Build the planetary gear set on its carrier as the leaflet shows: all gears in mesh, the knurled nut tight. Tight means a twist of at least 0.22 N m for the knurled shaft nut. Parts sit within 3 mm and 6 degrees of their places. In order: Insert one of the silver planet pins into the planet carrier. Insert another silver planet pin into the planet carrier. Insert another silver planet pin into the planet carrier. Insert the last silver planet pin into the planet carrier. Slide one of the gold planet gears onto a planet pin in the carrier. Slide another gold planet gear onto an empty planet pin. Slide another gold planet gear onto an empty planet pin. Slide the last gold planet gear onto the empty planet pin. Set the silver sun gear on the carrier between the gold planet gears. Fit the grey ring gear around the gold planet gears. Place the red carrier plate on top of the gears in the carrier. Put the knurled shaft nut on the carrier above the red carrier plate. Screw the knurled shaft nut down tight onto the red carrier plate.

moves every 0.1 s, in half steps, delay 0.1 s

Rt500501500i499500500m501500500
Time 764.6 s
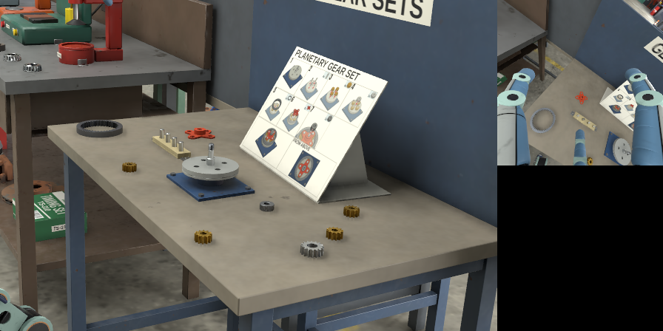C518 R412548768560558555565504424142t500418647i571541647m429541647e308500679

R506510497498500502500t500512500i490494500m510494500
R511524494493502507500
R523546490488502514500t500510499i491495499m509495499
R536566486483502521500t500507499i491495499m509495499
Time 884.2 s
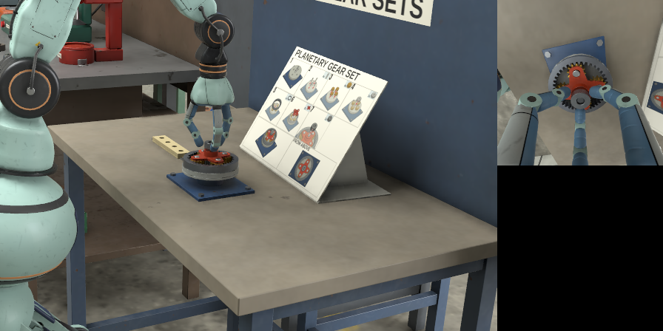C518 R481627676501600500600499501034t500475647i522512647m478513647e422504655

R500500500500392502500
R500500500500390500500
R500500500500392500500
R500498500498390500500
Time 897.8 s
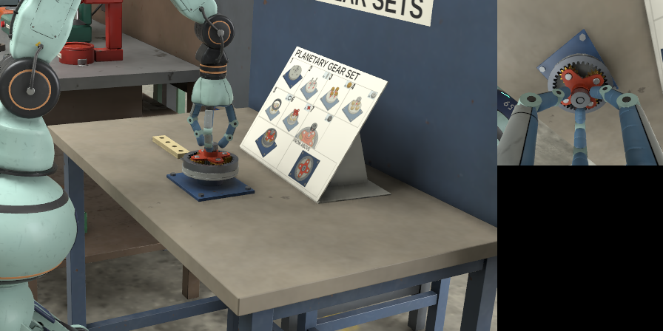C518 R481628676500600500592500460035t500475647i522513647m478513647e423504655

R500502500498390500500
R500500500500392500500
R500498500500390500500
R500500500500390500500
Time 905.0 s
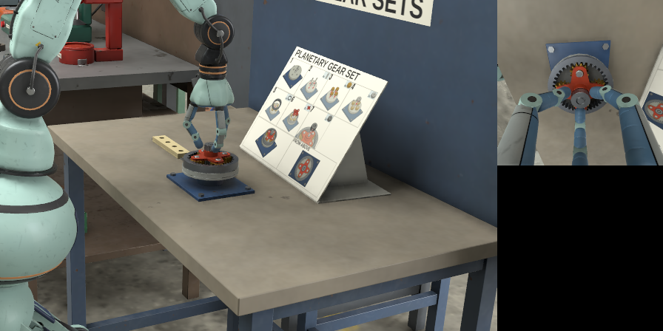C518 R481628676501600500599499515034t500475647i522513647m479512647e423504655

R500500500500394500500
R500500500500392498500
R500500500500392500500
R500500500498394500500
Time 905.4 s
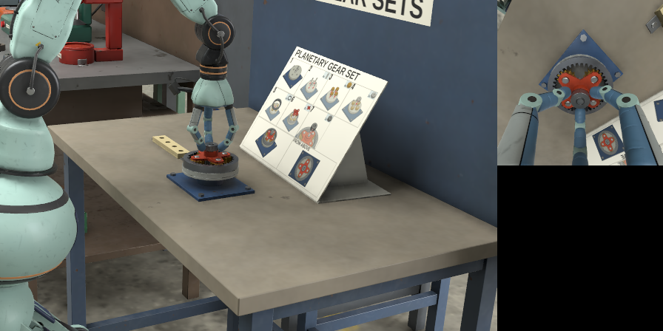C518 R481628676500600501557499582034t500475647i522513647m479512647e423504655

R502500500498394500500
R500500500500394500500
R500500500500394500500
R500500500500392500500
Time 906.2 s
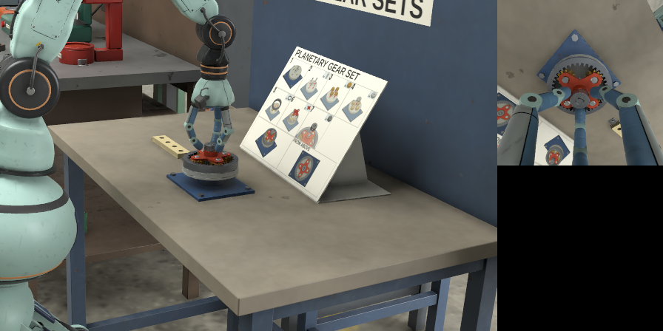C518 R481628676499600500416499554034t500475647i522513647m479512647e423504655

R500500500500400498500
R500500500500438498500
R500500500500480500500
hold
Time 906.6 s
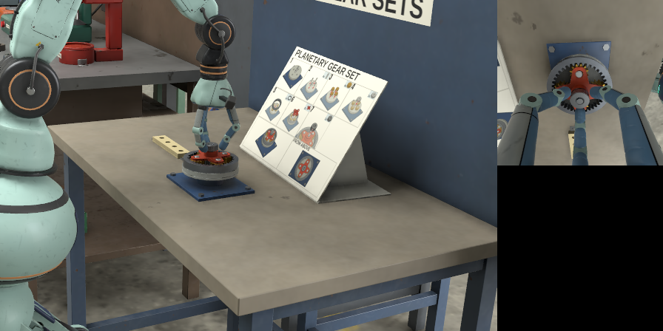C518 R481628676500600500400500500034t500475647i522513647m479512647e423504655

R500500500500500500500
R500500500500502500500t500506500i495496500m505497500
R500500500500512500500
R500500500500528500500t500506500i494496500m505497500
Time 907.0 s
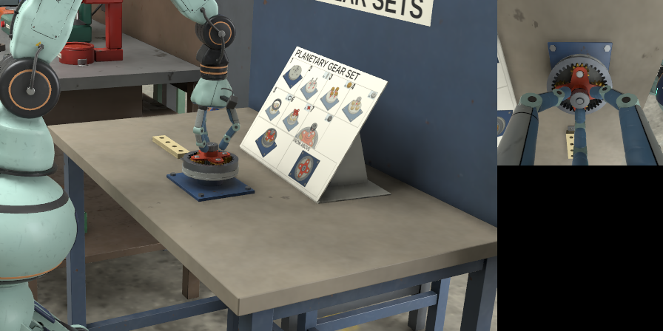C518 R481628676500600500400500500032t500476647i521513647m479512647e423504655

R500500500500560500500t500502499i498499499m502499499
R498500500500592500500t500508496i490495495m509494495
R500502500500606500500t500515493i482490490m517489490
R500500500500608500500t500520490i477487486m522486486
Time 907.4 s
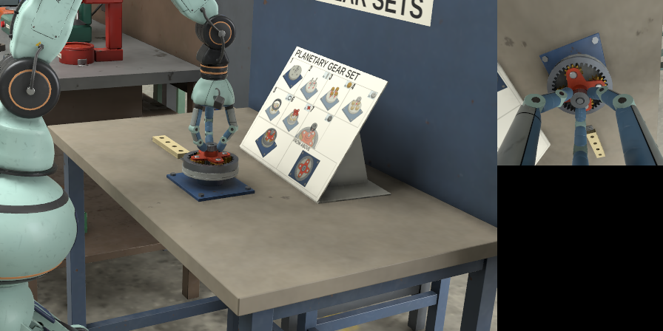C518 R481628676500600500409500542026t500479647i518510647m482511647e423504655

R500500500500610500500m521486487
R500500500500610500500
R498498500502610500500
R498498500502608500500
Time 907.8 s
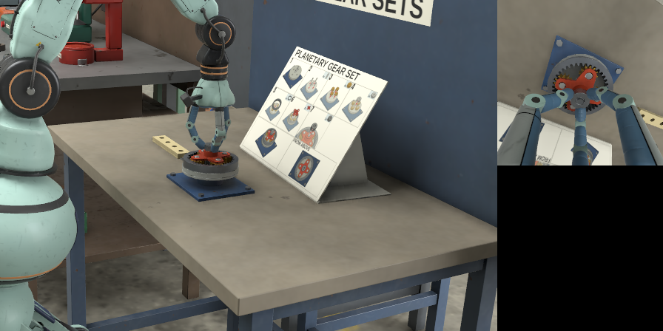C518 R481628676500600500479500598024t500480647i517510647m483510646e423504655

R500500498500608500500
R500498500500610500500
R498498500500610500500
R500500500502608500500
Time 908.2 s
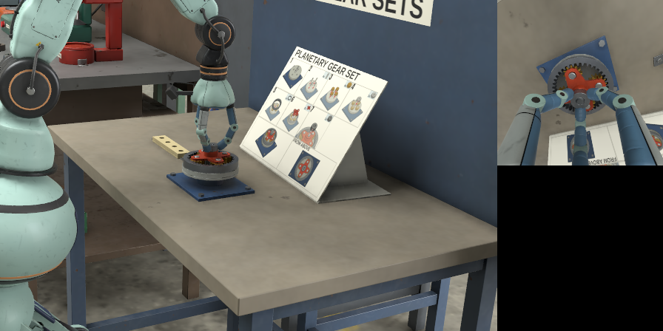C518 R481628676500600500557500582023t500480646i517510647m483510646e423504655

R500498500502608500500
R500498500500610500500
R500500500500610500500
R498498500500608500500
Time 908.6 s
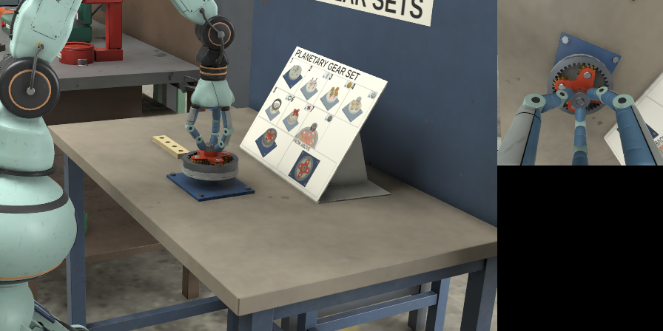C518 R481628676500600500599500514023t500480646i517510647m483510646e423504655

R500498500500610500500
R500498500500610500500t500515493i480490489m516486490
R500498500502610500500t500514494i481494491m512485492
R500498500502610498500t500515493i477495489m512482490
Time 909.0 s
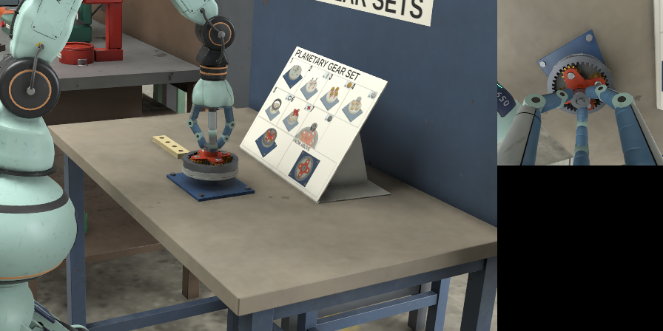C518 R481628676500600500578500438024t500480646i520505646m487514646e423504655

R500498500500610498500t500517492i474497488m513478489
R498498498500610500500t500518491i473501487m512474487
R498498498500612500500i473505488m511472487
R495498497500604500500i474508489m508468487
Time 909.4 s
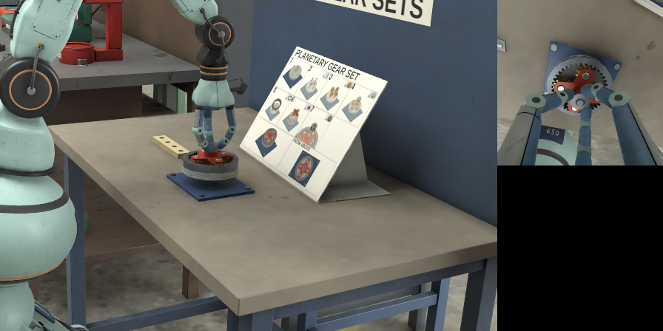C518 R482629677501600500508500400022t500481646i518499645m491519645e424504656

R494498499500566500500t501518491i476510491
Rt501518491i478513493
hold
R490498500500502502500
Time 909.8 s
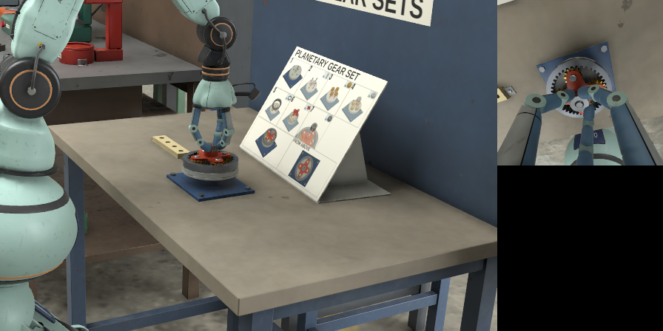C518 R483629676501600500470500405020t500482646i514497643m494521644e424505656

hold
hold
R488494500t501513494i484509495m504474492
R488492500t500505498i496501499m503492498
R490486500t500499500i501501500m499501500
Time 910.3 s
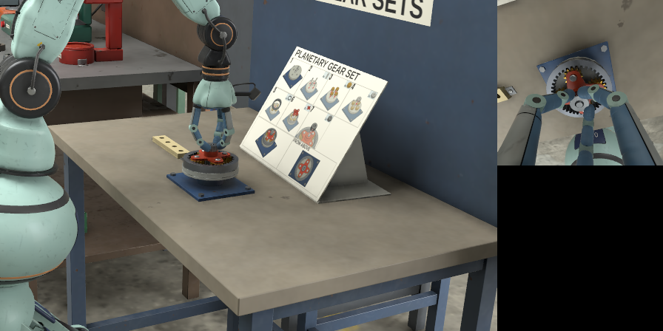C518 R482629676500600500469500405021t500482646i515496643m494521644e424505656

R490474500t500497500i502503500m496501500
R492460499506500497500t500496499i502504499m494502500
R496454499513500492500t500488500i513512501m484501502
R499458496523500489500t500490500i511515502m484498502
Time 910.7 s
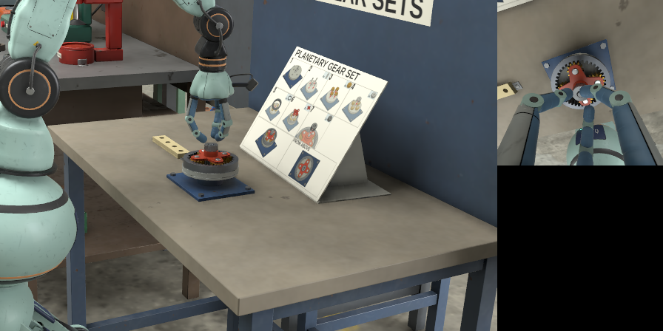C518 R481621677503600505469506405031t500475646i520500643m488523644e417502653

R499470496530500485500i508514503m487497502
R499476496532500483500i502509502m492495501
R497476496532500483500t500499500
R497476496532500483500m497497500
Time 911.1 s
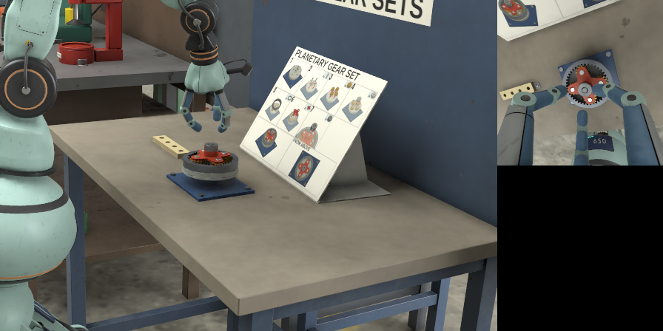C518 R481615676513596525470528409046t500469646i528514646m475518646e409499649

R499478496532500483500i500501500
R499478496534500483500i500501500
R500480498534500483500
R500480498530500481500
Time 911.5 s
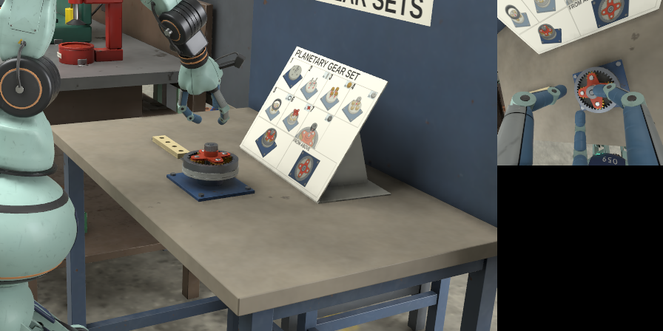C518 R481610676526583550476555420047t500468646i527516647m473516646e402498648

R500480498528500484500
R500486498523498489500
R500492500515498492500
R500496500507500495500
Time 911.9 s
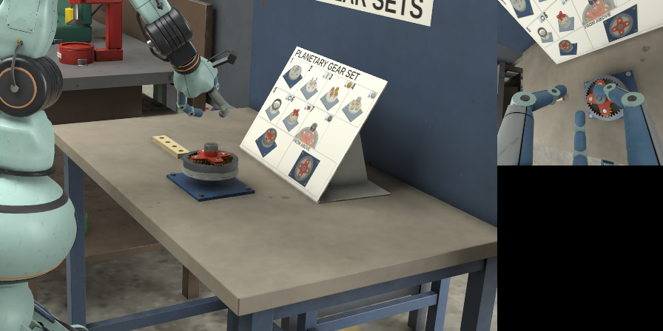C518 R481606676533571562482570430047t500468646i527516647m473516646e402498648

R500498500
hold
hold
hold
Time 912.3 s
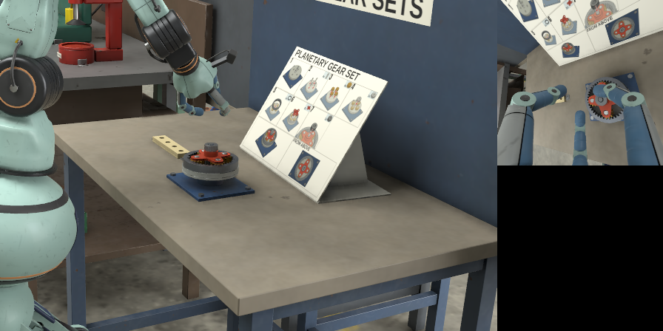C518 R481606676534570563483571431047t500468646i527516647m473516646e402498648

hold
hold
hold
hold
